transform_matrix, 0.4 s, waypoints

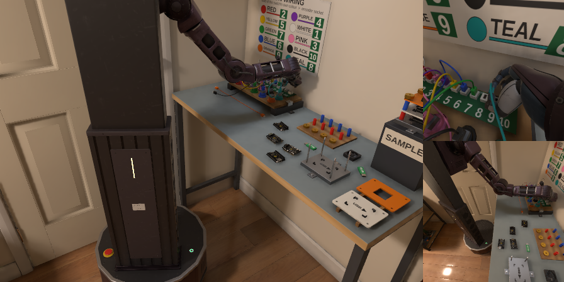R 334 -637 882, 52 28 -81, 49 -87 1, 3, tips 15 28 90, 18 48 92, 6 38 52, -8 36 47, -18 35 42. Base. Camera -1058 -228 1446, 85 -4 -53, -4 -100 1
matrix: 0.703 0.486 0.519 0.334 0.397 -0.874 0.281 -0.637 0.590 0.008 -0.807 0.882; gripper: 0.003; thumb: 0.015 0.028 0.090; index: 0.018 0.048 0.092; middle: 0.006 0.038 0.052; ring: -0.008 0.036 0.047; little: -0.018 0.035 0.042
base: 0.000 0.000 0.000

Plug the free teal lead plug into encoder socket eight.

matrix: 0.704 0.485 0.519 0.333 0.396 -0.874 0.280 -0.637 0.590 0.009 -0.808 0.882; gripper: 0.000; thumb: 0.015 0.034 0.087; index: 0.017 0.040 0.087; ring: -0.009 0.036 0.047; little: -0.018 0.034 0.043
